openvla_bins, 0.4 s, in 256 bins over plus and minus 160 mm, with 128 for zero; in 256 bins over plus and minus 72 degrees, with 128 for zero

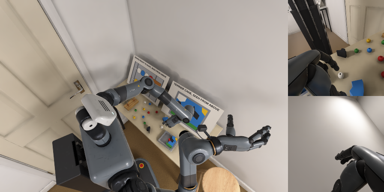R 375 101 596, 65 -58 50, 74 31 -59, 96, tips 17 -13 122, 29 106 123, 6 107 125, -18 107 121. L 187 198 1274, -10 25 96, 79 -56 23, 34, tips 16 -12 123, 27 -81 125, 6 -43 75, -13 -40 66. Base. Camera 1249, -9 -58 -81

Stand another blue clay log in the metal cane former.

128 128 128 128 128 128 255 128 128 128 128 128 128 128 128 128 128 128 128 128 125 155 135 126 131 90 128 128 128 128 128 128 128 128 128 128 128 128 128 128 128
